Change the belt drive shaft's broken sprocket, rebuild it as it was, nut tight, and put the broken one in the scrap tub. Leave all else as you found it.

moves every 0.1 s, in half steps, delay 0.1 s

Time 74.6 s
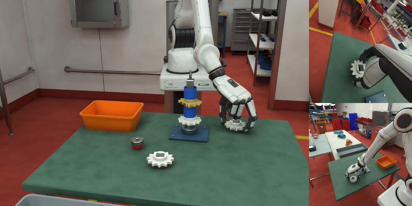C521 R576624520500600500575500434073t521519677i533613678m509613678r486560579l469559572e538474595

Ri500501500r500499500
Rt500499500i500502500m500502500
Rt500498500i500502500m500502500
Rt500495500i500506500m500506500r500500502l500499502
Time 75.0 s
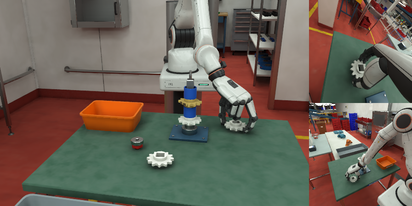C521 R576624520500600500575500434077t521517677i534615678m509615678r486560579l469559572e538474595

Rt500492500i500508500m500508500r500499502l501496504
Rt500494500i500506500m500506500r500498508l500499506
Rt500497500r500499506l501497506
Rr499499504l501499508
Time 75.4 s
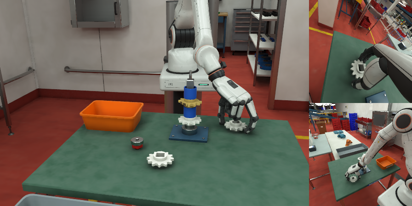C521 R576624520500600500575500434092t521510677i534622678m509623678r486558583l469557576e538474595

Rr499500503
Rr500500503
Rt500501500r500500503l500500502
Rr500500503
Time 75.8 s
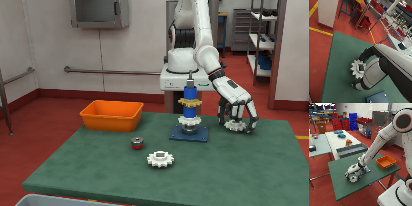C521 R576624520500600500575500434093t521509677i534623678m509623678r486558589l470555583e538474595

Rr500500503
Rr500500503l501500500
hold
R496498501
hold
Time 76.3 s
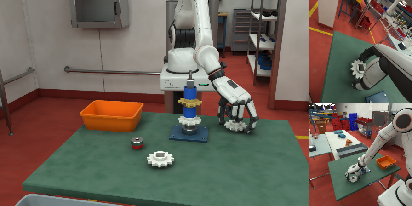C521 R576624520500600500575500434092t521510677i534623678m509623678r486557593l470555585e538474595

hold
hold
R499478503
R499454503
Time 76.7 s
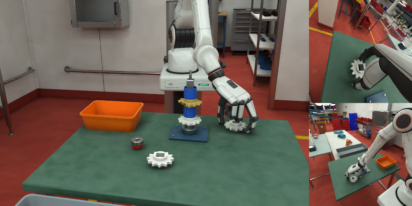C521 R575624520500600500575500434092t521510677i534623678m509623678r486557594l470555585e538474595

R498428501
R494412500t500502500i500497500m500497500
R480402498t500508500i500491500m500492500
R467404496t500512500i500488500m500488500
